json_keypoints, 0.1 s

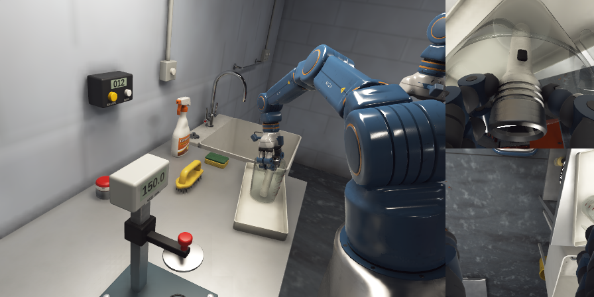R 443 62 428, 0 0 -100, 0 100 0, 115, tips 0 -72 116, 15 70 117, -15 70 117. L 515 391 150, -17 -29 -94, 93 -36 -6, 34, tips 0 30 116, 15 -28 117, -15 -27 116. Camera -395 284 592, 86 29 -42, 38 -92 15
{"right": {"points": [443.1, 62.5, 548.3, 443.1, -4.8, 428.3, 443.1, 129.8, 428.3], "thumb": [0.0, -71.6, 115.8], "index": [15.2, 70.4, 117.4], "middle": [-15.2, 70.4, 117.4]}, "left": {"points": [535.2, 425.7, 263.0, 540.4, 381.2, 148.4, 489.7, 400.9, 151.4], "thumb": [0.0, 29.8, 115.8], "index": [14.7, -27.7, 117.1], "middle": [-15.3, -26.9, 116.2]}}

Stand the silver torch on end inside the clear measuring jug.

{"right": {"points": [443.3, 62.4, 548.2, 443.3, -4.9, 428.2, 443.3, 129.7, 428.2]}, "left": {"points": [535.9, 425.7, 262.5, 533.9, 384.0, 148.3, 497.2, 398.2, 150.6], "thumb": [0.0, 24.8, 114.8], "index": [13.7, -21.7, 115.1], "middle": [-14.3, -24.9, 116.2]}}
